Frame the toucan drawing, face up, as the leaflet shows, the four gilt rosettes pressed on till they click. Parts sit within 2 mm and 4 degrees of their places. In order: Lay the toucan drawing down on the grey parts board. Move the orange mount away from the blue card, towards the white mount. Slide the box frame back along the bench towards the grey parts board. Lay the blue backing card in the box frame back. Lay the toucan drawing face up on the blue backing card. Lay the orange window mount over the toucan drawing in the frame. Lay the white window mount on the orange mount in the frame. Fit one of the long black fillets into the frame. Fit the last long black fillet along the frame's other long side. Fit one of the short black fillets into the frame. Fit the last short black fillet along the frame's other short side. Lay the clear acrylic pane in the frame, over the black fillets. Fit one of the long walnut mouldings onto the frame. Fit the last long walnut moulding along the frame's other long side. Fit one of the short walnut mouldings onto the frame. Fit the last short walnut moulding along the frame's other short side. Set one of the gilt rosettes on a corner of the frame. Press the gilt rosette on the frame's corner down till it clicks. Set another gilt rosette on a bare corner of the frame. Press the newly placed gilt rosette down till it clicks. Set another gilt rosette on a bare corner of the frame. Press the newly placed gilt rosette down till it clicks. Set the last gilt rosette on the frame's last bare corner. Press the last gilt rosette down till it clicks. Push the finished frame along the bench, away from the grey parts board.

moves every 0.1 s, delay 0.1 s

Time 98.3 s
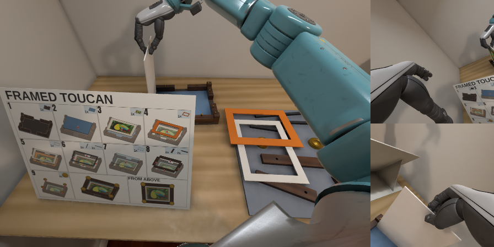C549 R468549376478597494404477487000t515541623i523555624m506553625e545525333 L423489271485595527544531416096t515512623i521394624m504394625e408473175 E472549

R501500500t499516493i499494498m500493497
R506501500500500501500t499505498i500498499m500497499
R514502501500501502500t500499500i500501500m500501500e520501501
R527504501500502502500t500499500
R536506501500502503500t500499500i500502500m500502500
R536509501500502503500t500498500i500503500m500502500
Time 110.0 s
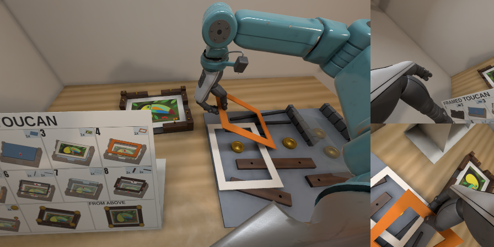C549 R527571337559581503420559496000t515538624i523551624m505550624e586528325 L423489271486595527544531416096t515512623i521394624m504394625e408473175 E472549

R536461502499500516500
R540465502499501517500
R543469502499501517500
R546474503499500517500
R548478503499500517500
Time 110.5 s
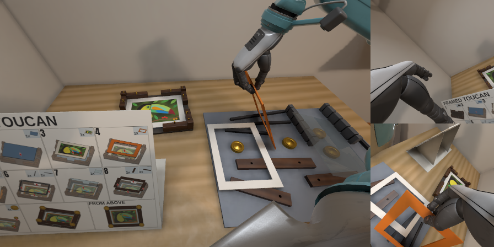C549 R544555337534594502406534496000t515537624i524550624m504550623e605528311 L423489271486595527544531416096t515512623i521394624m504394625e408473175 E472549

R544484502499500515500
R537489502499500512500
R526493502499500508500t502524489
R516496501499500505500
R507498500
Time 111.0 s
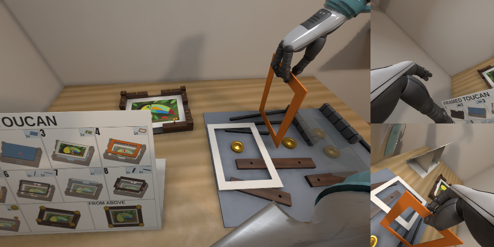C549 R563548338511599501401511495000t515537624i524550624m504549623e619531293 L423489271486595527544531416096t515512623i521394624m504394625e408473175 E472549

hold
hold
hold
hold
R500495500
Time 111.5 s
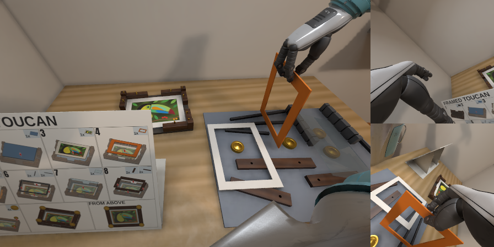C549 R564548338511599500401511495000t515537624i524550624m504549623e619531293 L423489271485595527544531416096t515512623i521394624m504394625e408473175 E472549

R498490500
R492483502500501501500
R484479503
R473480505500502502500i497490495m501492496
R463483507501502503500
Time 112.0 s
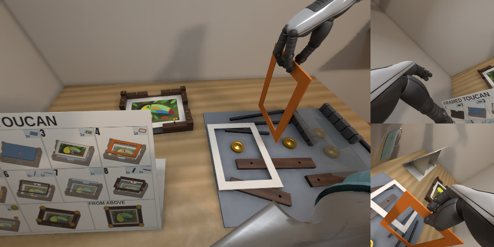C549 R557540340509600500400509497000t515537624i524549624m504549623e615529300 L423489271485595527544531416096t515512623i521394624m504394625e408473175 E472549

R455485508501503504500e481490523
R451487509500504504500e480488523 Le500499499
R450489509500504504500t501525489i496492496m500493496
R450491509501503505500
R449494509501503505500
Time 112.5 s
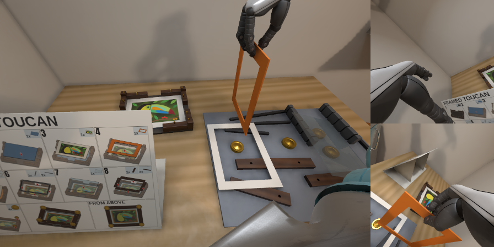C549 R534534344503600500400503502000t515537624i524549624m506550624e606525311 L423489271485595527544531416096t515512623i521394624m504394625e408473175 E472549

R450497509501504505500
R449499510501504505500
R449500510501503505500
R449501509501503504500e470492517
R449501509500504504500e469493515
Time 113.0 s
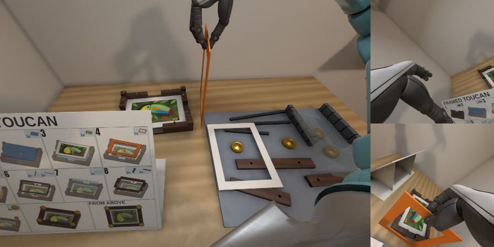C549 R504533349495600501401495509000t514537624i523549624m506550623e587520323 L423489271485595527544531416096t515512623i521394624m504394625e408473175 E472549

R449501510501504505500e468494514
R449502510501503505500e466496513
R449504510501503505500e466497511
R449506509501504505500t502525489m500493497
R449508509501504505500
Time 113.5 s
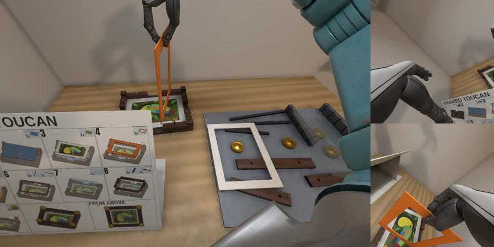C549 R479534354488599502402488514000t514537624i523549624m506550623e573518329 L423489271485595527544531416096t515512623i521394624m504394625e408473175 E472549

R450509510501504504500
R456508509501503504500
R463506507501503504500m498494497
R475504506
R485503504
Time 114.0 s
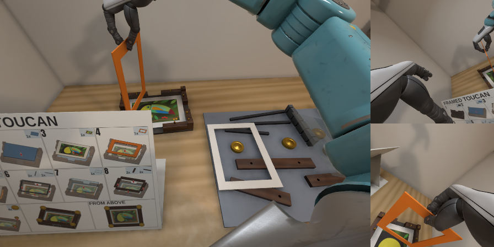C549 R455537358481598504404481520000t514537624i523549624m507551624e552519332 L423489271485595527544531416096t515512623i521394624m504394625e408473175 E472549

R493502502501501501500
Rt503524489m499492496
hold
hold
R499502501500503500500
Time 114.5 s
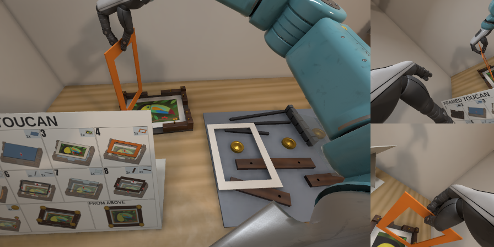C549 R453538358481598505404480521000t514538624i523550624m506551624e550519332 L423489271485595527544531416096t515512623i521394624m504394625e408473175 E472549

R497505502500505500500
R497511502500506500500e501498500
R497517501500506500500
R498520501
R498520499
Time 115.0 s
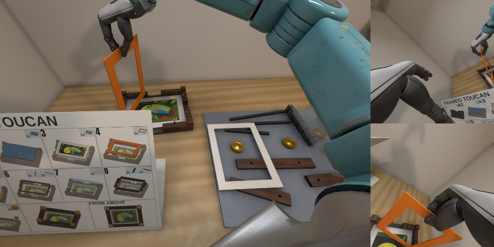C549 R452543359481598506406480529000t514538624i523550624m506551624e551519332 L423489271485595527544531416096t515512623i521394624m504394625e408473175 E472549

R496515498500498500500
R493509498500494500500
R489504499500489500500
R486501501500485500500
R484499502500484500500
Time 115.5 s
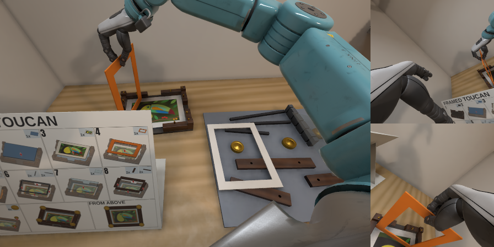C549 R447549359481598504403480515000t514538624i523550624m506551624e546524333 L423489271485595527544531416096t515512623i521394624m504394625e408473175 E472549

R484500503500484500500
R486500502501487500500
R489500501501490500500
R492499500500493500500
R495499500500496500500
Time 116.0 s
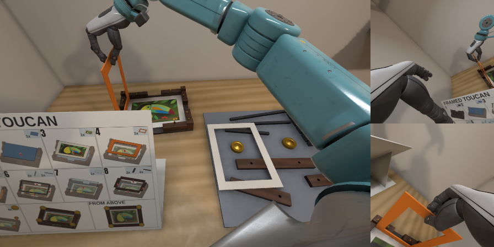C549 R441549359480598499402480494000t514538624i523550624m506551624e534526331 L423489271485595527544531416096t515512623i521394624m504394625e408473175 E472549

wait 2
R500500500
hold
R501501500t503519493i498493497m500494497
R507501501500499501500t501506498i499498499m500498499
R514502503499499502500t500499500i500501500m500501500
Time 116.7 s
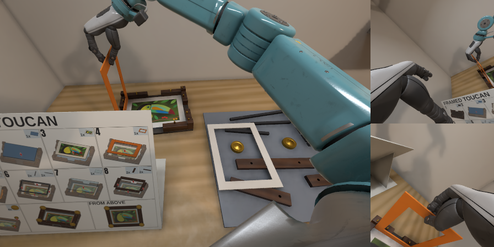C549 R441549359480598499402480492000t514538624i523550624m506551624e533526331 L423489271485595527544531416096t515512623i521394624m504394625e408473175 E472549

R527503504499499503500t500499500i500501500e529506507
R536506505499499503500t500499500i500502500m500502500e540509506
R537508505500499503500t500499500i500502500m500503500e538511505
R532510504500499502500t500495499i501507500m500508500e532512502
R529512504499499502500t500489500i501514501m500514501e528511501
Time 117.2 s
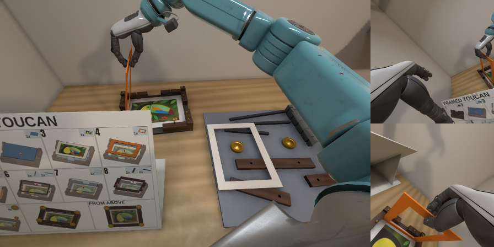C549 R457552362475597499404475491005t514534624i523553624m506555624e551531334 L423489271485595527544531416096t515512623i521394624m504394625e408473175 E472549

R529513504499499502500t501485500i501517501m500518501
R529516504499499502500t501483501i500520501m500519501
R528519504
R528522504499499501500i500509500
R528523504499499502500t500497500
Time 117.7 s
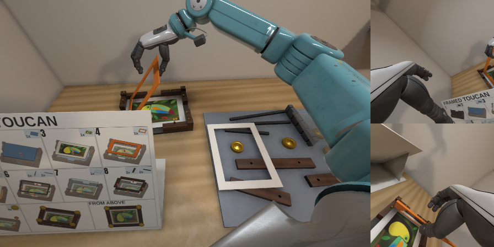C549 R471560364472596497405472490046t515516625i524576625m506577626e563537333 L423489271486595527544531416096t515512623i521394624m504394625e408473175 E472549

R525526504500499502500
R521529503500499502500
R518530502
R519533503499499501500e515512493
R518541503499499502500e513516492
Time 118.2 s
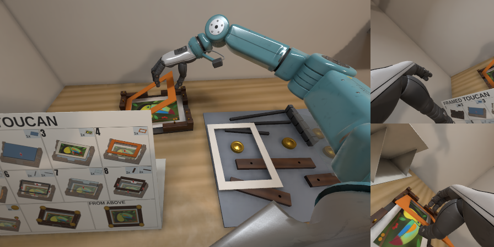C549 R484577365469595496406468488049t515514624i524578625m506578626e576546329 L423489271486595527544531416096t515512623i521394624m504394625e408473175 E472549

R516549502499499503500e510522492
R511546501500499503500e505522493
R506537501500499502500e500518495
R501526500e497512497
R499518500e497508498
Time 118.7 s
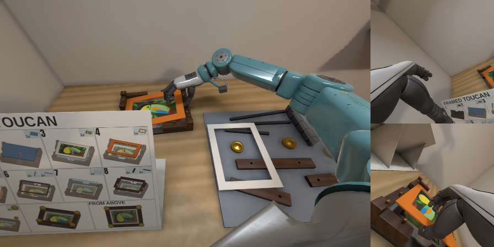C549 R489596366465593495407464487050t515513624i524578625m506578626e578555326 L423489271485595527544531416096t515512623i521394624m504394625e408473175 E472549

R502509500e500502499
R506503501500500499500t500501500
R509499501500500498500
R509498501500500497500
R507494501t500501500
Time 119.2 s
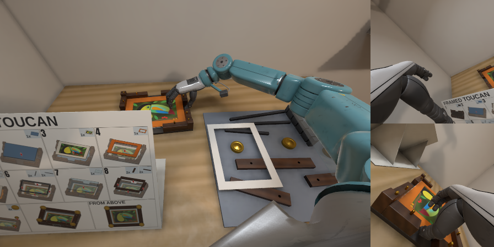C549 R491600366466594495407466487049t515514624i524578625m506578626e578556325 L423489271485595527544531416096t515512623i521394624m504394625e408473175 E472549

R505489501501500498500t500502500
R503483501501500498500
R501478500500500498500t500501500
R498477500500500498500
R496479500
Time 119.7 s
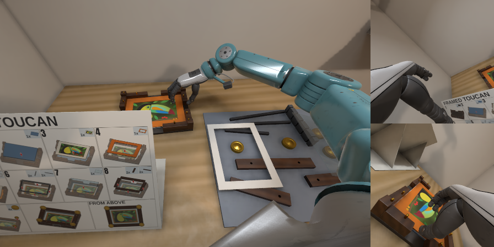C549 R493591367470595496406470487048t515515625i524578625m506578626e580551326 L423489271485595527544531416096t515512623i521394624m504394625e408473175 E472549

R496485499500500499500
R497491499
R499496500
hold
hold
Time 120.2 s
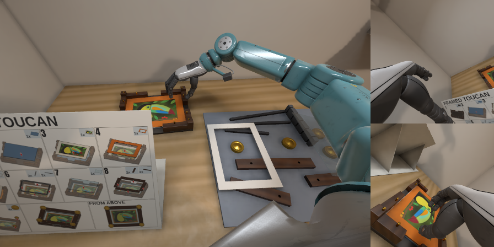C549 R492586367471596496405471487048t515515625i524578625m506578626e580550327 L423489271485595527544531416096t515512623i521394624m504394625e408473175 E472549

hold
R504500492500500498500t500502499i500499500m500498499
R509500483500501496500t500511499i500495500m500495499
R517500471501501494500t500503500i500499500m500498500
R523500461501502493500t501511498i500494499m500495499e535486484
R526501455501502491500t500496500i500501500m500501500e537483481
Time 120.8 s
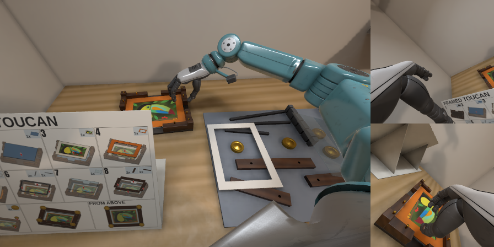C549 R497586358477597497403477488039t515521624i524576625m506575625e590546322 L423489271485595527544531416096t515512623i521394624m504394625e408473175 E472549

R526502454500502491500m500501500
R525507455500502491500i500502501
R525512456500502491500t500497501
R524516456500502490500
R524518458500502490500
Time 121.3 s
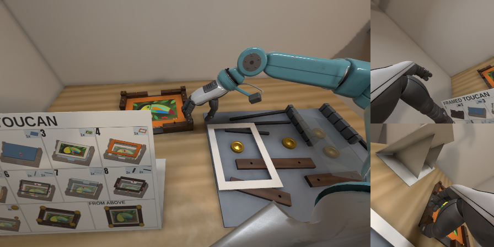C549 R510589336492600500401492492043t515518624i524576625m506576625e603541313 L423489271486595527544531416096t515512623i521394624m504394625e408473175 E472549

R521517462500502492500
R518514468500501493500
R512510478500501495500
R507507487500501497500
R504503494
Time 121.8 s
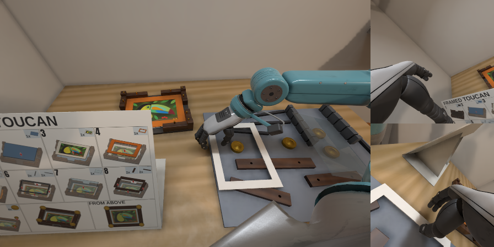C549 R521597318506600501400506495043t515518625i524576626m506576625e611538305 L423489271485595527544531416096t515512623i521394624m504394625e408473175 E472549

hold
R500500500
hold
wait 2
R499507500
R499513500500500499500
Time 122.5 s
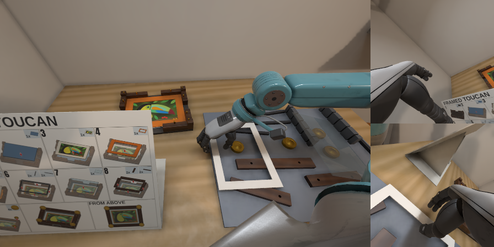C549 R522598317507600500400507496043t515518625i524576626m506576625e611538305 L423489271485595527544531416096t515512623i521394624m504394625e408473175 E472549

R498515500
R497513500
R495509500
R491504499
R489501498
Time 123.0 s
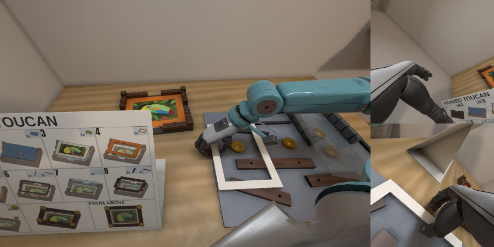C549 R520604317508600500400508496043t515518625i524576626m506576625e609541307 L423489271485595527544531416096t515512623i521394624m504394625e408473175 E472549

R489500497
R489499496
R489499496
R496496498
R504494500
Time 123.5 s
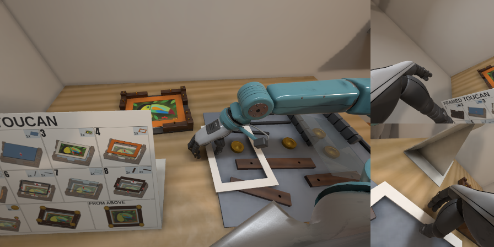C549 R514604315508600500400508496043t515518625i524576626m506576625e605544311 L423489271485595527544531416096t515512623i521394624m504394625e408473175 E472549

R506495500
hold
hold
hold
R500500500500499498500t500504500i500497500m500498501
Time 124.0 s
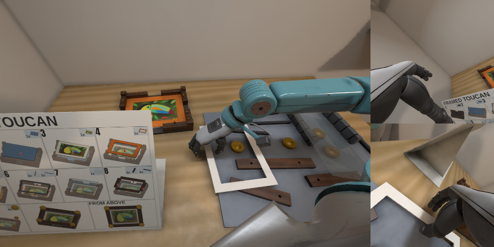C549 R516602315507600500400507496043t515518625i524576626m506576625e606543310 L423489271485595527544531416096t515512623i521394624m504394625e408473175 E472549

R499500500500499495500t500506500i500494500m500496501
R497499500501498491500m500495500e483502515
R496499499501498487500t500505500i500495500m500494500
R496499498501498485500t500506499i500497499m500496499
R496499498501498484500t500501500i500499500m500498500
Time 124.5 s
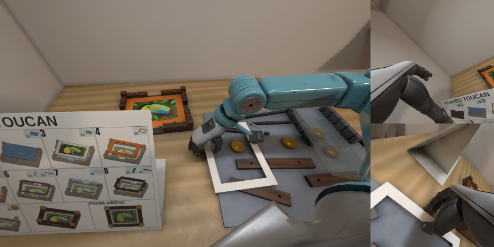C549 R515602315522597502403523493030t515524625i524569626m506570625e600544315 L423489271485595527544531416096t515512623i521394624m504394625e408473175 E472549

R495498499502497484500t500506499i500496499m500497499
R495499499502497484500t500499500i500500501m500499500
R496499498501498486500
R498499498501498489500i500502500
R499499499501499493500m500501500
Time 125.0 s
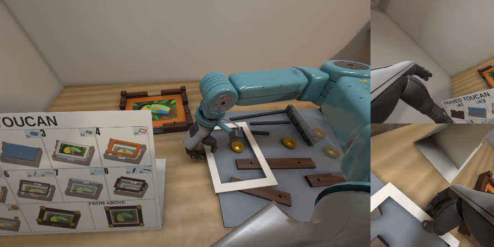C549 R514601314548588505413548490026t515526624i524568626m506568625e584546326 L423489271485595527544531416096t515512623i521394624m504394625e408473175 E472549

R499500500501499496500
R499500500500500498500
hold
hold
R502506500
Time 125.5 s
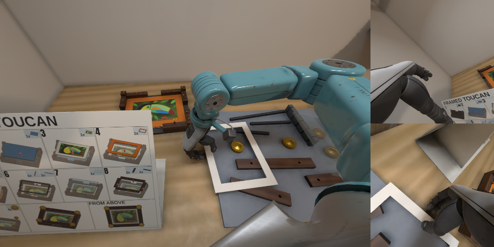C549 R514601314552585506416553489028t515526624i524568625m506568625e579546328 L423489271485595527544531416096t515512623i521394624m504394625e408473175 E472549

R504510500
R508508500
R510503501
R511501501
R510499501
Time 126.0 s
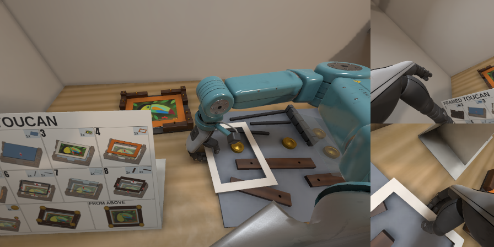C549 R517604314552585506416553489028t515526624i524568625m506568625e582547326 L423489271485595527544531416096t515512623i521394624m504394625e408473175 E472549

R507497501
R503495501
hold
hold
hold
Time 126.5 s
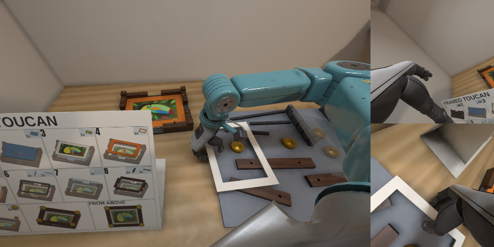C549 R520602315552585506416553489028t515526624i524569625m506568625e585546325 L423489271485595527544531416096t515512623i521394624m504394625e408473175 E472549

R498498500500499498500t500504500i500496500m500496500
R497497500501499497500
R497496500501500496500t500504500i500496500m500496500
R498496499500501496500t500504500i500496500m500496500
R498497499500500496500i500496500m500496500
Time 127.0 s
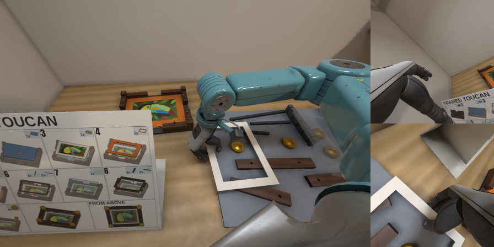C549 R519601315556583507418557489020t516529624i524565625m506564625e582546326 L423489271485595527544531416096t515512623i521394624m504394625e408473175 E472549

R498497500500500497500t500503500i500496500m500496500
R498496500501500497500t500503500i500495500m500496500
R498494500501500497500t499503500i500495500m500496500
R499493500500500497500t499503500i500495500m500496500
R501491500500500498500t500504500i500495500m500495500
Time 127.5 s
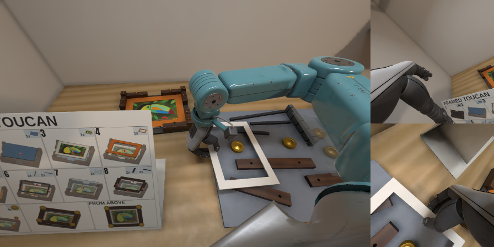C549 R518598314561579508422562490009t515534624i524558625m506558625e577545328 L423489271485595527544531416096t515512623i521394624m504394625e408473175 E472549

R505485500500500498500t500504500m500495500
R506479501500500498500t500499500i500501500m500495500
R507476501500500498500t500504499i499497499m500498499e503485501
R509474501t501514495i498493497m499495497
R514470502500500503500t503524491i497488496m499492495
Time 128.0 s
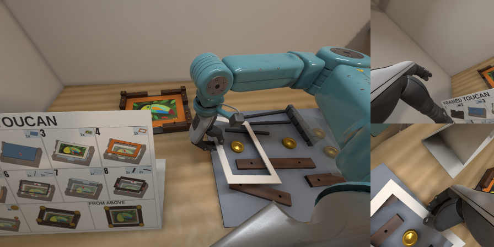C549 R521588315563577508424564490004t515536624i524555625m506554625e578541329 L423489271485595527544531416096t515512623i521394624m504394625e408473175 E472549

R518466502499500509500t503524490i498489495m499490494
R524466503498500513500i498489495m499489494
R527469504498500516500i498488495
R530473504498500517500i497489496
R533477504497500517500
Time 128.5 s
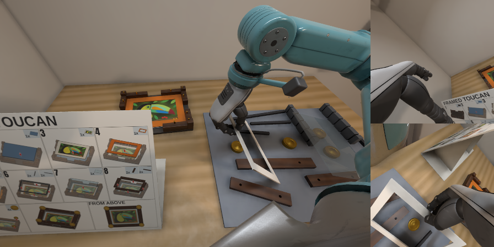C549 R533571316543590506411543488000t515540623i524552625m504552624e603533314 L423489271486595527544531416096t515512623i521394624m504394625e408473175 E472549

R535481504497500517500
R535485505497500517500
R532489505498500515500
R528492504498500512500
R520495503499500508500
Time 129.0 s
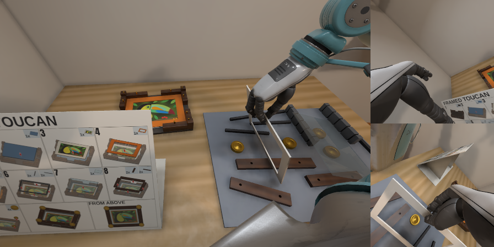C549 R549563318515599502402515487000t515539623i522552625m504552624e622530286 L423489271486595527544531416096t515512623i521394624m504394625e408473175 E472549

R512498502500501505500
R506499501500500502500
R502500500t502522490i498489495m501492496
R500501500500500500500
hold
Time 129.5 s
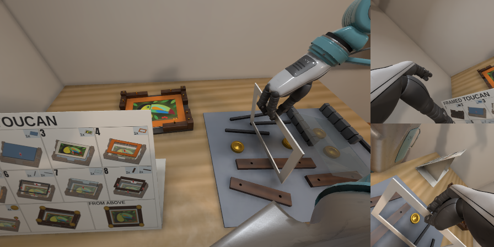C549 R552563319510599502401510487000t515539623i522552625m505552624e624530281 L423489271485595527544531416096t515512623i521394624m504394625e408473175 E472549

R500500500
R500499500
R500495500
R500490500
R500480500
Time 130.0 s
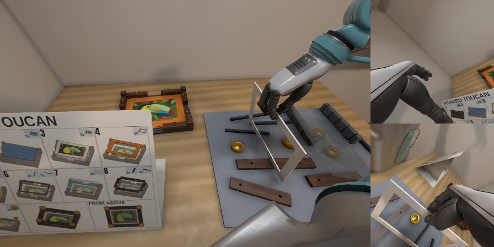C549 R552561319510599502401510487000t514539623i522552625m506552624e624530281 L423489271485595527544531416096t515512623i521394624m504394625e408473175 E472549

R500473500
R500475500
R500483501
R500491500
R500497500
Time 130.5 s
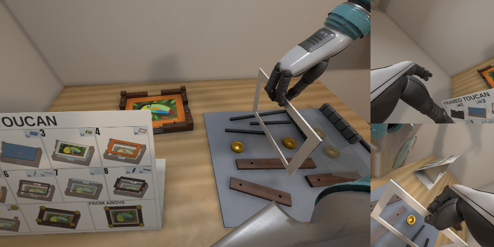C549 R552551319510599502401510487000t514539623i522552625m506552624e622530286 L423489271485595527544531416096t515512623i521394624m504394625e408473175 E472549

hold
hold
B501502505
B504506519
B508511537
B511515550
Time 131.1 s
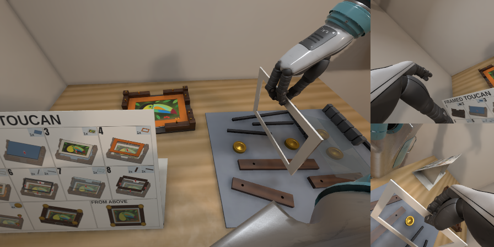C549 R552550319510599502401510487000t514539623i522552625m506552624e619530288 L423489271485595527544531416096t515512623i521394624m504394625e408473174 E472549

B512516554
B511514549
B508510536
B503505517
hold
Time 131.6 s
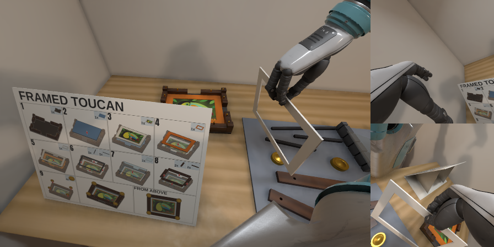C549 R552550319510599501401511487000t514539623i522552625m506552624e622529286 L423489271486595527544531416096t515512623i521394624m504394625e409473175 E472549

hold
hold
hold
hold
hold
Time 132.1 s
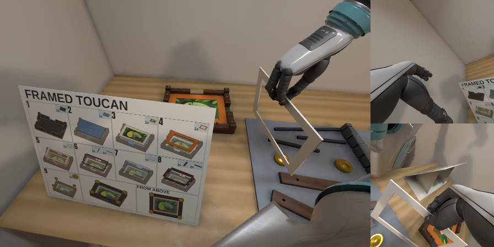C549 R552550319510599502401510487000t514539623i522552625m506552624e622529286 L423489271485595527544531416096t515512623i521394624m504394625e409473175 E472549

hold
hold
R496499503500503500500
R492497508500507501500
R487495513501513501500
R483493517501517501500
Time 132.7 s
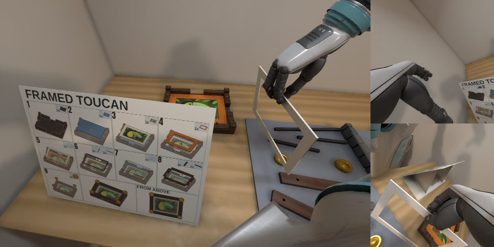C549 R550549321510600501401510494000t514539623i522552625m506552624e621529289 L423489271485595527544531416096t515512623i521394624m504394625e408473175 E472549

R480493519501519501500
R480493521501519501500
R480494521501519501500
R480494520501519502500
R479496520502519502500
